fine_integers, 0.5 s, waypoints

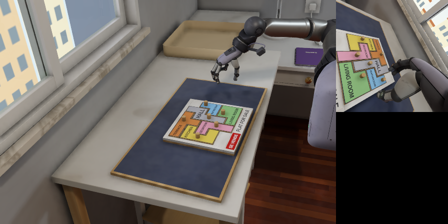R 414 -238 156, 0 1 -100, 89 46 0, 50, tips 12 8 104, 20 70 105, 5 70 106, -8 34 56. Base. Camera 152 914 786, 33 -77 -54, -93 -35 -7
41379,-23814,15615,-16283,-26827,-120,5014,1224,762,10450,2049,7032,10517,509,7040,10562,-793,3393,5570,0,0,0

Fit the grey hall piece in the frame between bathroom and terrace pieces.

40715,-24953,15709,-16266,-26807,-39,5023,1233,745,10448,2045,7022,10512,504,7034,10566,-793,3403,5572,-3,-4,-1
